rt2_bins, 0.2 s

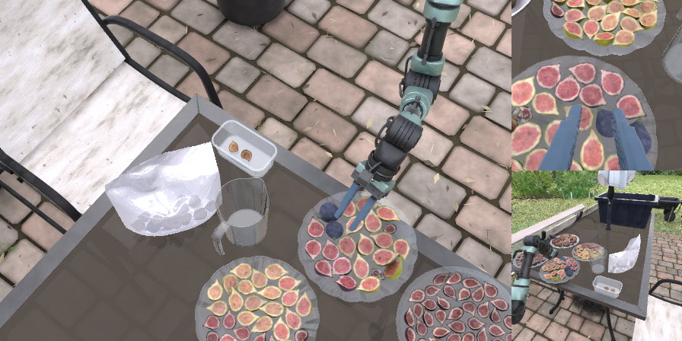R 571 93 114, 59 -10 -80, -17 -98 -1, 32. Camera 1123 333 1442, -35 -32 -88, -60 80 -5

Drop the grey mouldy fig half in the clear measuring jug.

0 130 165 122 132 148 122 153
